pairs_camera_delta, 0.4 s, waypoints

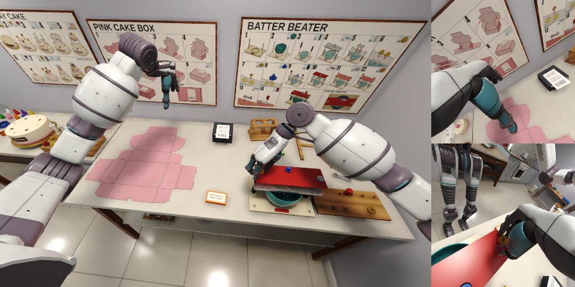R 180 107 661, 0 67 74, -91 31 -28, 26, tips 21 35 153, 34 81 154, 9 81 154. L -199 -211 747, 0 68 73, -12 72 -68, 119, tips 21 13 152, 30 -130 154, 6 -130 154. Base. Camera 748, 0 -68 -73

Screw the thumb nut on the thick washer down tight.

R: position x=-1 y=+0 z=-1 rotation rx=-0.5 ry=-6.8 rz=-8.0 grip=-7 thumb thumb_x=+0 thumb_y=+5 thumb_z=-1 index index_x=+0 index_y=-2 index_z=-1 middle middle_x=+0 middle_y=-4 middle_z=-1 | L: position x=-1 y=+0 z=+0 rotation rx=+0.0 ry=+0.1 rz=-0.1 | base forward=+0 left=+0 turn_left=+0.0
